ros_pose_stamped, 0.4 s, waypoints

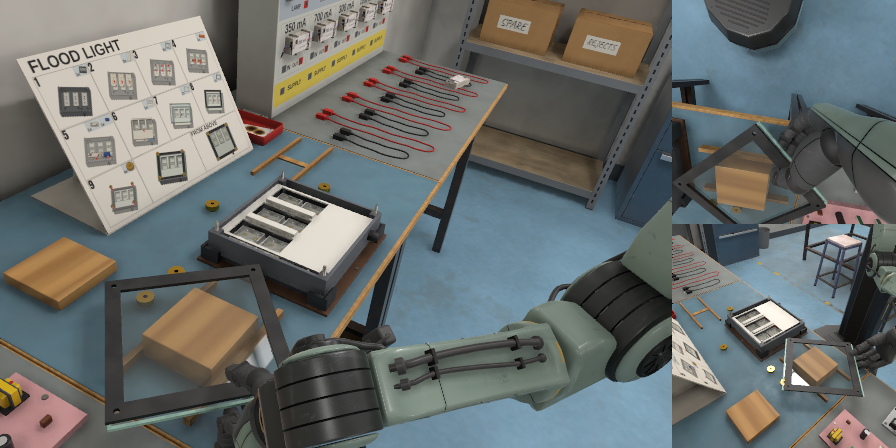R 485 394 50, 88 -31 -37, -35 12 -93, 30, tips 20 32 149, 31 80 150, 8 81 150, -13 49 80. Base. Camera 219 691 576, 42 -71 -57, -81 -58 13
pose: {position: {x: 0.4851, y: 0.3938, z: 0.0497}, orientation: {x: -0.477, y: 0.676, z: -0.458, w: 0.325}}
gripper: {position: 0.0297}
thumb: {thumb_x: 0.0196, thumb_y: 0.0320, thumb_z: 0.1487}
index: {index_x: 0.0306, index_y: 0.0804, index_z: 0.1501}
middle: {middle_x: 0.0081, middle_y: 0.0813, middle_z: 0.1501}
ring: {ring_x: -0.0134, ring_y: 0.0485, ring_z: 0.0799}
base: {forward: 0.0000, left: 0.0000, turn_left: 0.000}

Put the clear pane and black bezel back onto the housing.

pose: {position: {x: 0.5162, y: 0.3834, z: 0.0494}, orientation: {x: -0.472, y: 0.670, z: -0.467, w: 0.332}}
gripper: {position: 0.0300}
thumb: {thumb_x: 0.0198, thumb_y: 0.0319, thumb_z: 0.1487}
index: {index_x: 0.0307, index_y: 0.0812, index_z: 0.1501}
middle: {middle_x: 0.0081, middle_y: 0.0817, middle_z: 0.1498}
ring: {ring_x: -0.0134, ring_y: 0.0492, ring_z: 0.0798}
